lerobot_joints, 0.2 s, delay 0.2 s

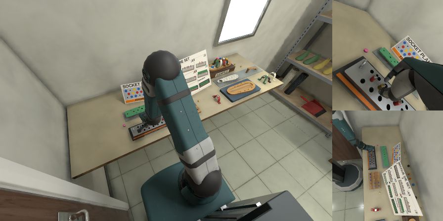R joints -9 38 132 -28 0, 509 85 855, 2 0 -100, 99 15 2, 9, tips 15 30 124, 16 64 126, 7 44 68. Torso joints 676. Base. Head -23 52. Camera 10 144 1621, 57 -24 -79, -38 -92 0
{"j1.pos": -8.8, "j2.pos": 38.2, "j3.pos": 131.7, "j4.pos": -28.1, "j5.pos": 0.2, "grip.pos": 9, "thumb_x.pos": 15.2, "thumb_y.pos": 30.3, "thumb_z.pos": 124.0, "index_x.pos": 15.6, "index_y.pos": 64.3, "index_z.pos": 125.8, "middle_x.pos": 6.8, "middle_y.pos": 43.5, "middle_z.pos": 68.4, "t1.pos": 676.4, "forward.pos": 0.0, "left.pos": 0.0, "turn_left.pos": 0.0, "pan.pos": -22.6, "tilt.pos": 52.0}

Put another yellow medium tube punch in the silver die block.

{"j1.pos": -1.5, "j2.pos": 30.5, "j3.pos": 133.7, "j4.pos": -22.5, "j5.pos": 0.0, "grip.pos": 9, "thumb_x.pos": 14.9, "thumb_y.pos": 30.0, "thumb_z.pos": 124.1, "index_x.pos": 15.5, "index_y.pos": 64.2, "index_z.pos": 125.7, "middle_x.pos": 6.3, "middle_y.pos": 41.9, "middle_z.pos": 72.2, "t1.pos": 676.3, "forward.pos": -0.1, "left.pos": 0.0, "turn_left.pos": 0.0, "pan.pos": -22.5, "tilt.pos": 52.0}
